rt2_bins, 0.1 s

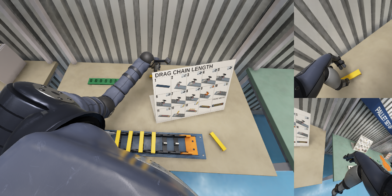R 441 -440 370, 0 0 -100, 100 0 0, 96, tips 15 -12 123, 21 106 124, 4 106 125, -13 107 122, -28 104 102. L 630 298 68, 7 -16 -98, -93 -37 0, 35, tips 14 -21 125, 24 -71 125, 6 -72 125, -10 -40 66, -21 -39 59. Base. Camera 107 36 700, 43 28 -86, 55 -84 0

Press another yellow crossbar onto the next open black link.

0 128 128 128 128 128 128 0 128 128 128 128 128 128 128 128 128 128 128 128 128 128 128 128 128 128 128 129 128 162 128 128 128 128 128 128 128 128 128 128 128 128 128 128 128 128 128 128
